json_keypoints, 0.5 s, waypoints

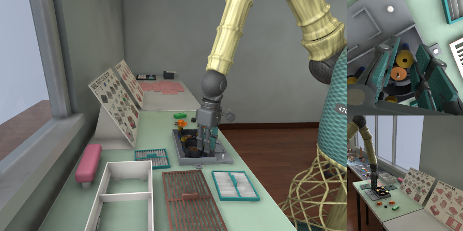R 591 -110 64, 0 0 -100, 71 70 0, 28. Base. Camera 797 507 426, -12 -92 -36, -99 11 4
{"arm": {"points": [592.0, -109.6, 184.3, 574.4, -126.7, 64.4, 608.6, -92.9, 64.2]}, "base": [0.0, 0.0, 0.000]}

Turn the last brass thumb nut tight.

{"arm": {"points": [593.1, -109.9, 183.9, 599.4, -132.4, 63.7, 585.2, -86.5, 64.0]}}
